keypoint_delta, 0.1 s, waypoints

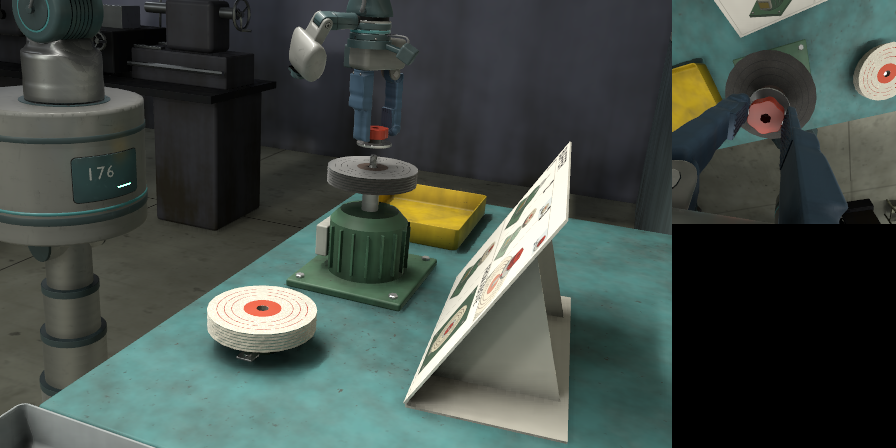R 59 234 1122, 1 100 -1, -81 0 -59, 43. Camera 489, 2 33 94, 100 -5 0

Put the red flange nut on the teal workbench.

R497491498494501490503501509
